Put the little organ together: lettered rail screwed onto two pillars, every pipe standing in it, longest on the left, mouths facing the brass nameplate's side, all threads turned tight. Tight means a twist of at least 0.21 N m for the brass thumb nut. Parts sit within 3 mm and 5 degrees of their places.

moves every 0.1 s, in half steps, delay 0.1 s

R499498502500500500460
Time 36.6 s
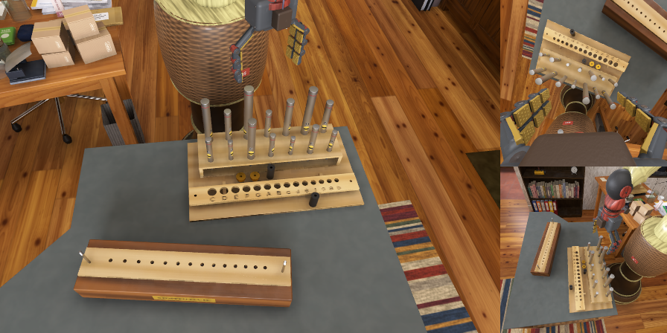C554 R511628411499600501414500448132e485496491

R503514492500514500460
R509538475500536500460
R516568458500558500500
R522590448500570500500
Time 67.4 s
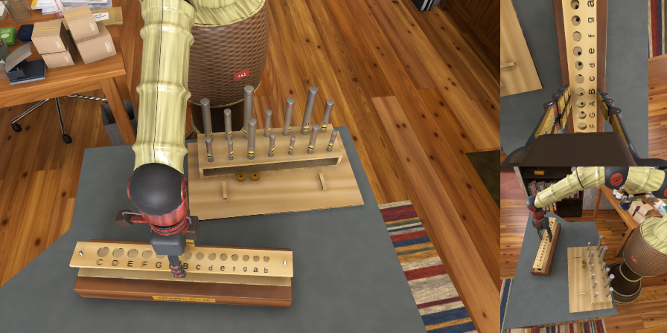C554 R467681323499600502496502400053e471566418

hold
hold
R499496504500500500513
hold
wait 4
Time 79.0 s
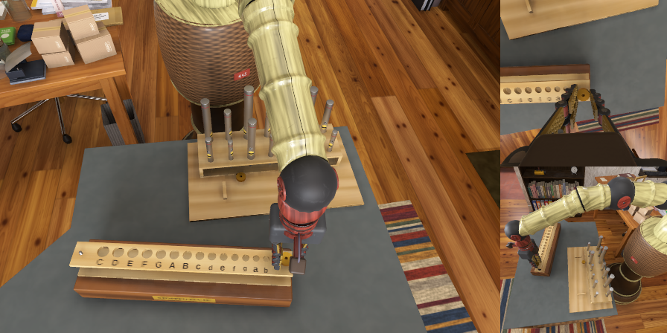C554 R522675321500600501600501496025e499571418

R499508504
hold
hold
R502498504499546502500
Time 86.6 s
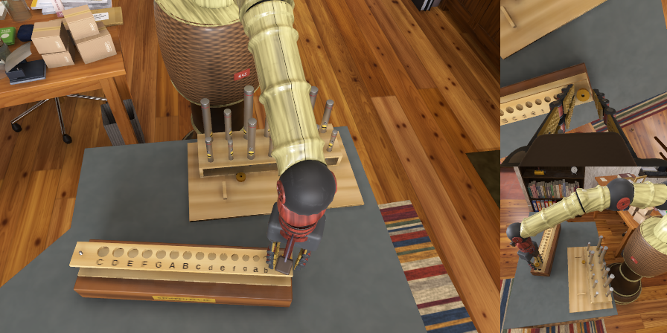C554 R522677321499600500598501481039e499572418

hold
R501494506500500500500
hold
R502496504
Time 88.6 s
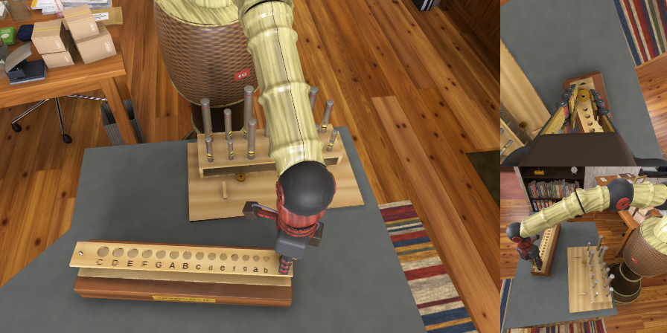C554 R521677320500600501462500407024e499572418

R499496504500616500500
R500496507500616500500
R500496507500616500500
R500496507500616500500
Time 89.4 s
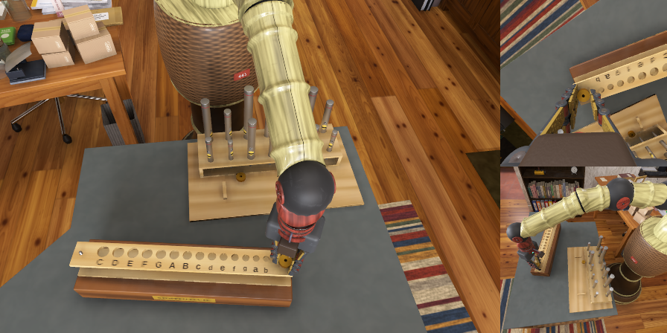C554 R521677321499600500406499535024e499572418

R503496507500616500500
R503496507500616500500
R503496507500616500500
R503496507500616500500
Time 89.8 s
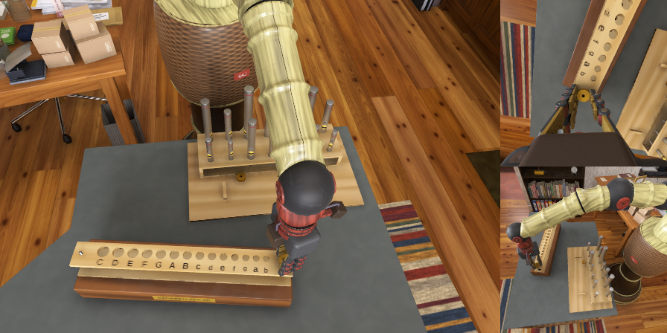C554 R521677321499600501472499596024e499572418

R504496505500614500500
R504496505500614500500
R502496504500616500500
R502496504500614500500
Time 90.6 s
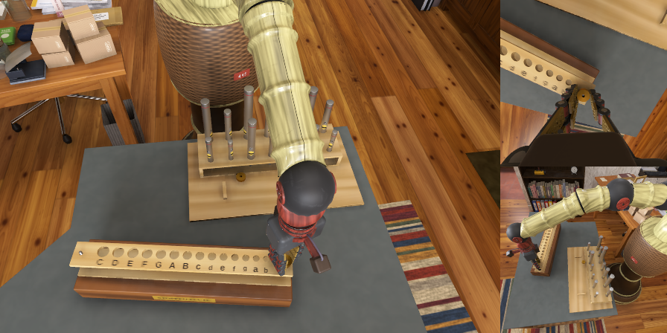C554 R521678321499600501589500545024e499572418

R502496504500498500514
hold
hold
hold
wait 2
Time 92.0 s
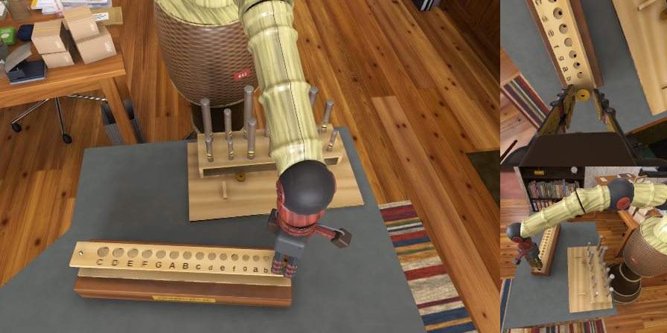C554 R521677321500600501522499597038e499572418

R499494504500384500500
R499496504500384500500
R499496504500386500500
R498496503500386500500
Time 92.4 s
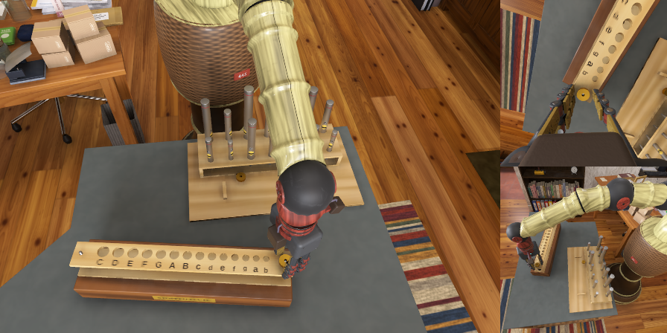C554 R521677321499600501444499583038e499572418

R499496502500384500500
R501496503500384500500
R501496503498384499500
R499494504498384499500
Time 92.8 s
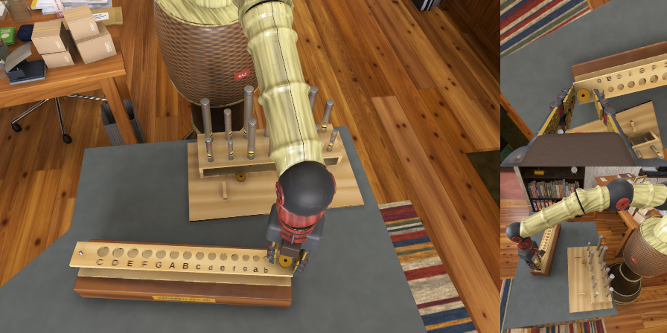C554 R521677321499600501401499515038e499572418

R499496504500384500500
R501496506499386502500
R502498504500386500500
R501494503500384500500
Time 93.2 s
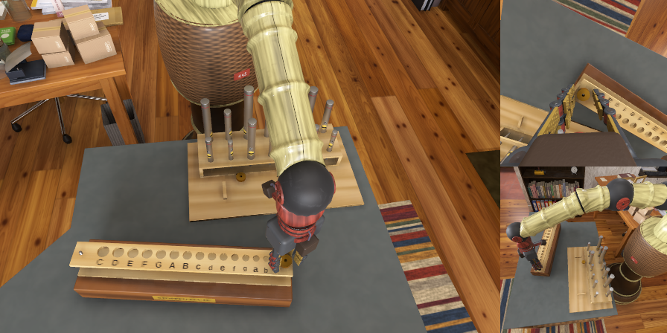C554 R521677321499600501422500438038e499572418

R499496504500384500500
R501494503498384499500
R502496504500386500500
R501496506499386502500
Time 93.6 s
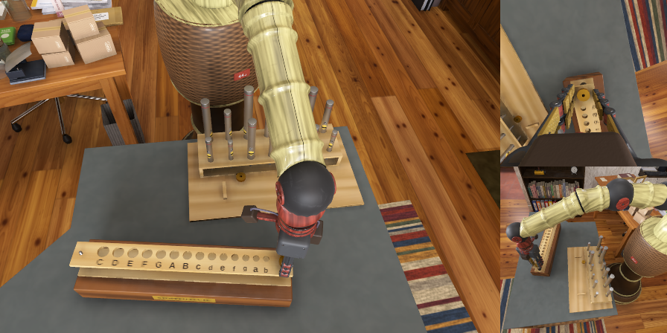C554 R521677321500600501482501402038e499572418

R501498506500384500500
R502494504500384500500
R499496504500384500500
R501494506498384499500
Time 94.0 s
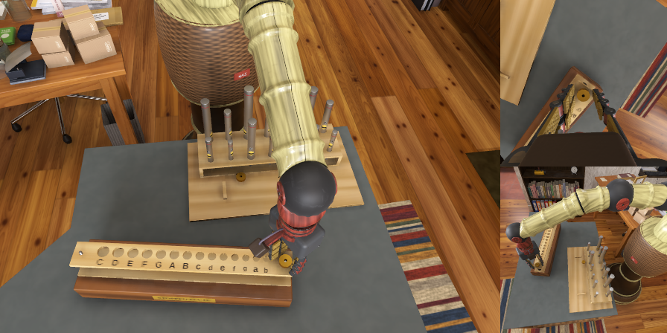C554 R521677321499600501568501427038e499573418

R499494504498388499461
R501496506500422500500
R501498506500466500500
hold
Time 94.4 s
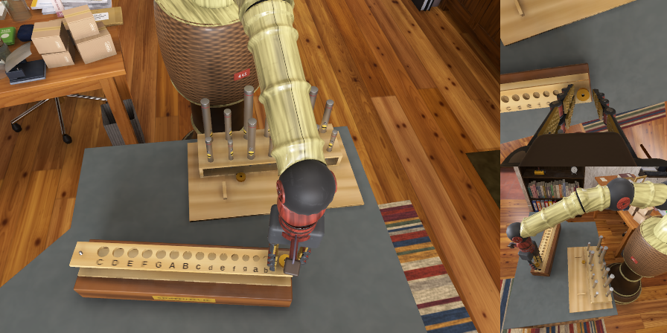C554 R522677321499600500599501487038e499572418

R499494504500500500500
hold
hold
hold
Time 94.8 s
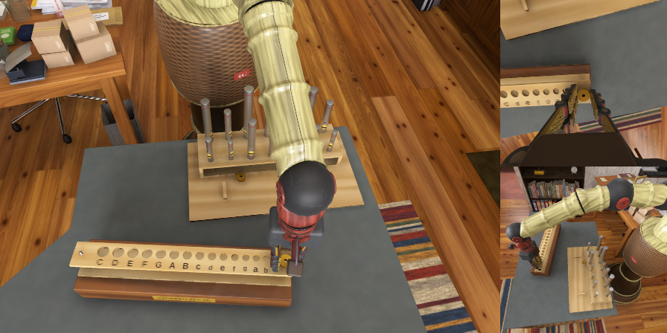C554 R521677321499600501600501494026e499572418

hold
R502494504
R502494504500502500500
R502494504500536500500
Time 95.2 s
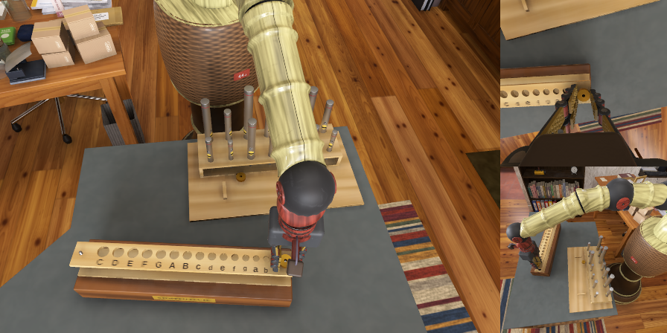C554 R521677321499600501600501494025e499572418

R502494504498580499500
R502494504498610499500
R502494504500616500500
R502494504500616500500
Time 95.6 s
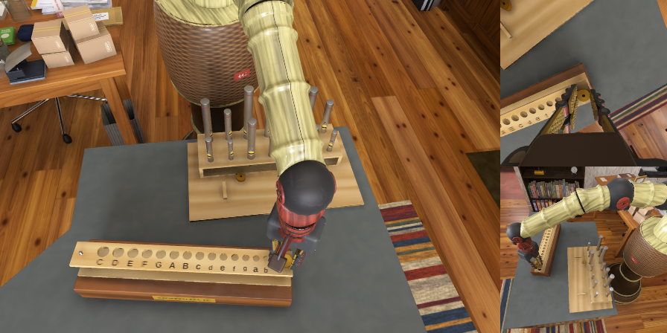C554 R521677321499600500587501450025e499572418

R501494503500618500500
R501494503500618500500
R501494503500616500500
R501494503500616500500
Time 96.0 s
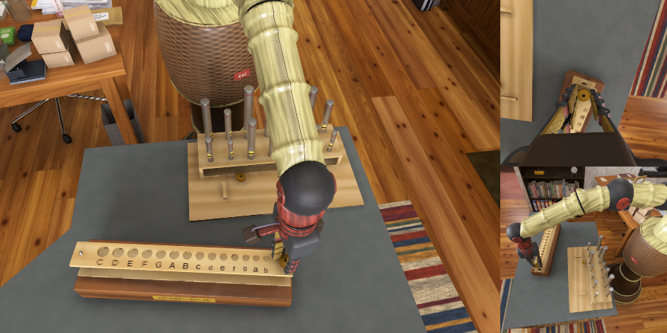C554 R521677321499600501522501402024e499572418

R499494504500616500500
R499494504500616500500
R499494504500616500500
R499494504500616500500
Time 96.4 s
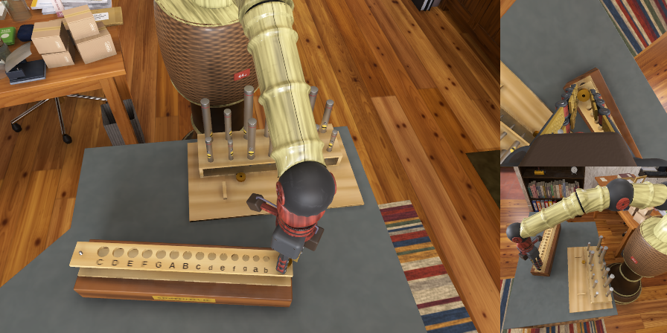C554 R521678321499600501443500418024e499572418

R499494504500616500500
R498494506500616500500
R498494506500614500500
R500494507500614500500
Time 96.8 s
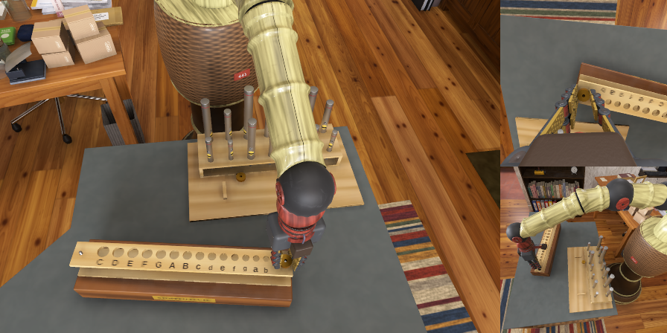C554 R521678321500600501401500486024e499572418

R500494507500616500500
R500494507500616500500
R500494507500616500500
R500494507500616500500
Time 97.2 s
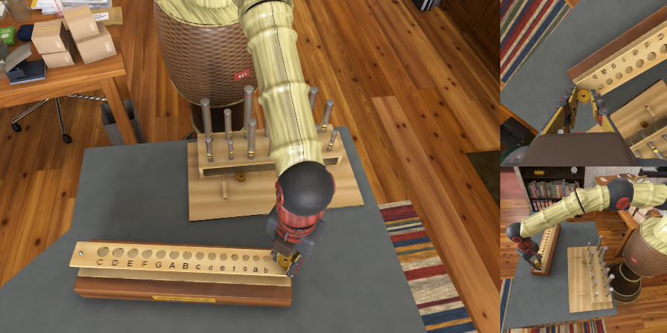C554 R521678321500600501422499562024e499572418

R500494507500616500500
R503494507500614500500
R503494507500614500500
R503494507500616500500
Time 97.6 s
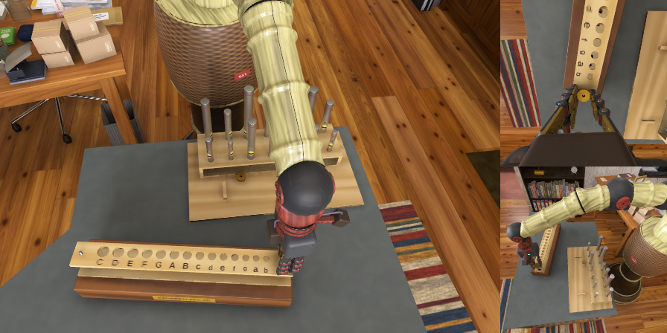C554 R521678321500600500493499600024e499571418

R503494507500616500500
R503494507500616500500
R504494505500612500500
R504494505500578500500
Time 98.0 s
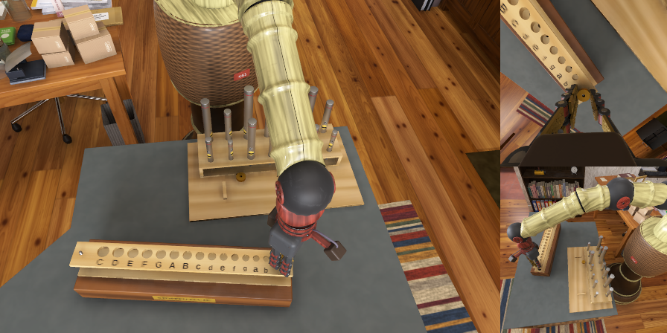C554 R521678321500600500560500580024e499571418

R504494505500536500500
hold
hold
R499496504500500500500
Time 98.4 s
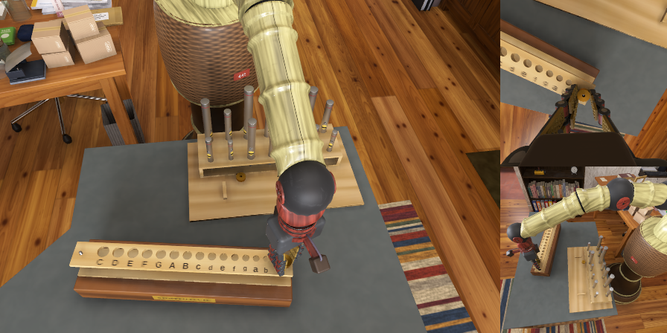C554 R521678321499600500590500545024e499572418

hold
hold
R501496506
R501496506500500500514
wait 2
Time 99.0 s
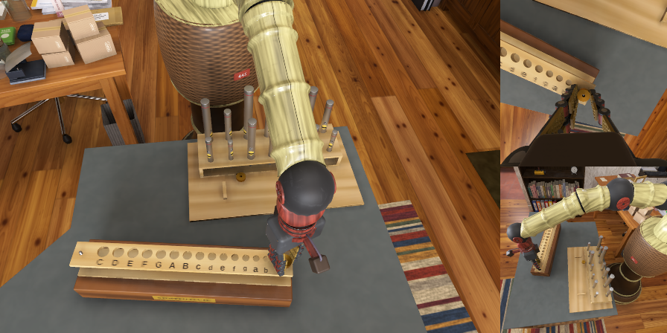C554 R521678321499600500590500544024e499572418

hold
hold
hold
hold
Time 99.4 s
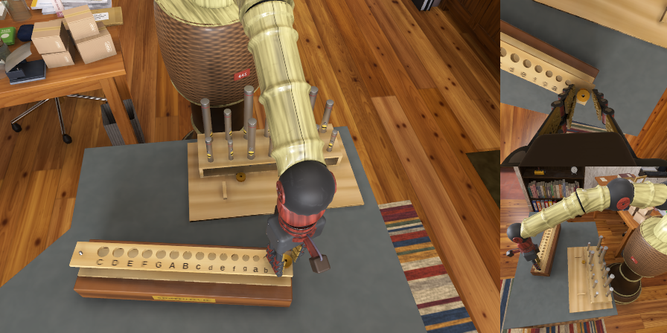C554 R521678321499600501590500544038e499572418

R499494504500470500500
R502494504500426500500
R502492504500396500500
R501494506500386500500
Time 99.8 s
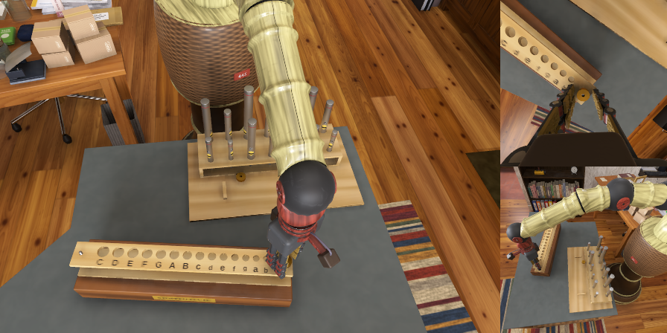C554 R522677321499600501570500571039e499572418

R499496504500384500500
R499496504500384500500
R498496503500384500500
R498494503500384500500
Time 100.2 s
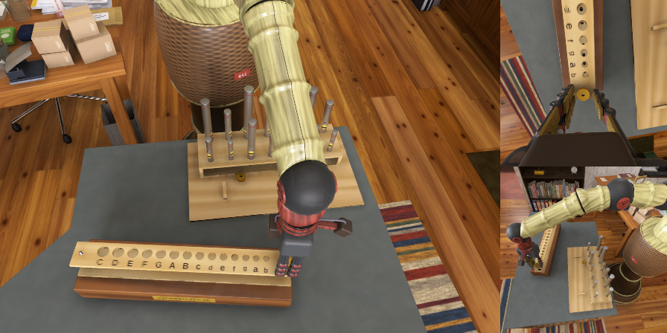C554 R522677321499600501496499600039e499572418

R498496506500386500500
R499496504500386500500
R499496504500384500500
R501496503500384500500
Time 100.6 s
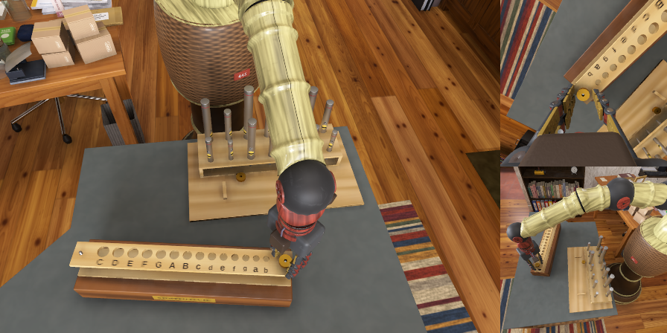C554 R521677321499600501431499573039e499571418

R501496503500384500500
R501496503500384500500
R499496504500384500500
R499496504500386500500
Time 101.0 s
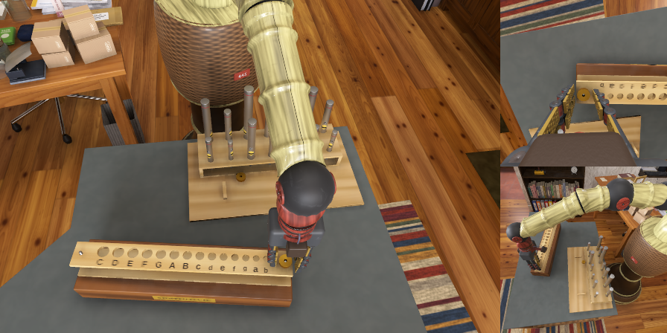C554 R521677321499600501401500488039e499572418

R501496503500386500500
R501494503500384500500
R501496503500384500500
R501494503498384499500
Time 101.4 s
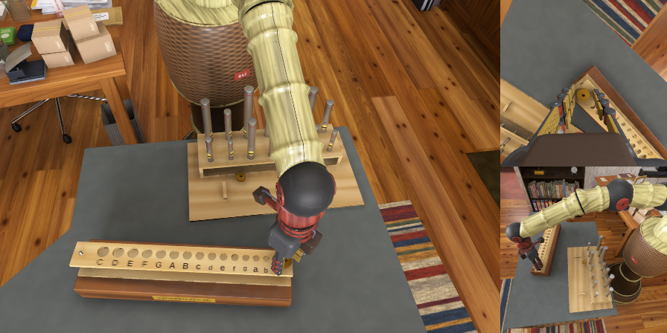C554 R521677321499600501441501419039e499573417

R502496504498384499500
R502494504498384499500
R501496506499386502500
R501496506499386502500
